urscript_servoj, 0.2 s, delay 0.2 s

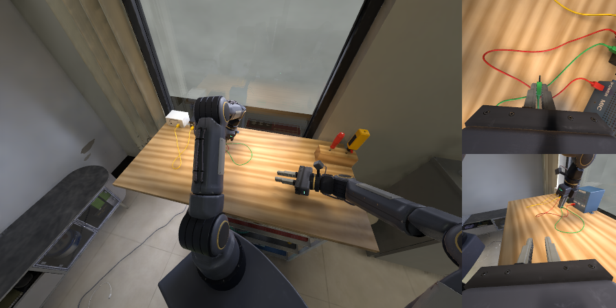R joints -13 60 13 86 52 54 56, 429 186 149, -32 88 -34, 94 34 -1, 24. L joints 29 42 -7 67 -33 71 125, 438 562 73, -28 20 -94, 57 82 0, 10. Torso joints 470. Base. Camera 28 59 702, 46 49 -75, 73 -69 0
servoj([-0.2202, 1.0417, 0.2350, 1.4931, 0.9085, 0.9427, 0.9735]) # right
rq_move(199) # right
servoj([0.4977, 0.7367, -0.1303, 1.1711, -0.5684, 1.2342, 2.1813]) # left
rq_move(232) # left
set_torso([0.470])
set_base([0.000, 0.000, 0.0000])

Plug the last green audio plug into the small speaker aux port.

servoj([-0.2192, 1.0408, 0.2352, 1.4946, 0.9088, 0.9429, 0.9730]) # right
servoj([0.4961, 0.7377, -0.1308, 1.1701, -0.5691, 1.2352, 2.1823]) # left
rq_move(255) # left
set_base([-0.004, 0.000, 0.0438])
